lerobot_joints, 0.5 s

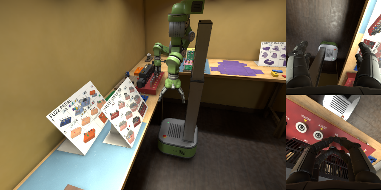R joints -51 -40 60 93 121 146 52, 261 24 131, 3 2 -100, -50 87 0, 0, tips 19 -6 146, 18 7 147, -18 4 143, -18 -7 144. L joints 96 -28 87 55 117 152 -152, 41 573 203, 0 0 -100, 99 12 0, 126, tips 18 74 147, 18 -74 147, -18 -74 147, -18 74 147. Torso joints 840. Base. Camera -44 1382 722, 28 -81 -51, -95 -30 -4
{"right_j1.pos": -50.7, "right_j2.pos": -39.6, "right_j3.pos": 60.2, "right_j4.pos": 93.1, "right_j5.pos": 120.9, "right_j6.pos": 146.2, "right_j7.pos": 51.8, "right_grip.pos": 0, "right_thumb_x.pos": 18.5, "right_thumb_y.pos": -5.5, "right_thumb_z.pos": 146.4, "right_index_x.pos": 18.4, "right_index_y.pos": 6.9, "right_index_z.pos": 146.6, "right_middle_x.pos": -18.4, "right_middle_y.pos": 4.2, "right_middle_z.pos": 143.0, "right_ring_x.pos": -18.4, "right_ring_y.pos": -6.7, "right_ring_z.pos": 143.7, "left_j1.pos": 95.5, "left_j2.pos": -28.1, "left_j3.pos": 87.2, "left_j4.pos": 55.1, "left_j5.pos": 117.0, "left_j6.pos": 151.5, "left_j7.pos": -151.9, "left_grip.pos": 100, "left_thumb_x.pos": 18.4, "left_thumb_y.pos": 74.0, "left_thumb_z.pos": 146.6, "left_index_x.pos": 18.4, "left_index_y.pos": -74.1, "left_index_z.pos": 146.5, "left_middle_x.pos": -18.4, "left_middle_y.pos": -74.1, "left_middle_z.pos": 146.5, "left_ring_x.pos": -18.4, "left_ring_y.pos": 74.1, "left_ring_z.pos": 146.5, "t1.pos": 840.0, "forward.pos": 0.0, "left.pos": 0.0, "turn_left.pos": 0.0}

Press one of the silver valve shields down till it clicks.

{"right_j1.pos": -53.9, "right_j2.pos": -36.6, "right_j3.pos": 67.2, "right_j4.pos": 85.1, "right_j5.pos": 113.3, "right_j6.pos": 155.7, "right_j7.pos": 52.7, "right_grip.pos": 0, "right_thumb_x.pos": 18.5, "right_thumb_y.pos": -2.1, "right_thumb_z.pos": 144.8, "right_index_x.pos": 18.4, "right_index_y.pos": 2.1, "right_index_z.pos": 144.7, "right_middle_x.pos": -18.4, "right_middle_y.pos": 4.8, "right_middle_z.pos": 144.6, "right_ring_x.pos": -18.4, "right_ring_y.pos": -5.8, "right_ring_z.pos": 144.4, "left_j1.pos": 95.6, "left_j2.pos": -28.0, "left_j3.pos": 87.3, "left_j4.pos": 54.9, "left_j5.pos": 116.9, "left_j6.pos": 151.7, "left_j7.pos": -152.1, "left_grip.pos": 100, "left_thumb_x.pos": 18.4, "left_thumb_y.pos": 74.0, "left_thumb_z.pos": 146.6, "left_index_x.pos": 18.4, "left_index_y.pos": -74.1, "left_index_z.pos": 146.5, "left_middle_x.pos": -18.4, "left_middle_y.pos": -74.1, "left_middle_z.pos": 146.5, "left_ring_x.pos": -18.4, "left_ring_y.pos": 74.1, "left_ring_z.pos": 146.5, "t1.pos": 839.7, "forward.pos": 0.1, "left.pos": 0.1, "turn_left.pos": 0.0}
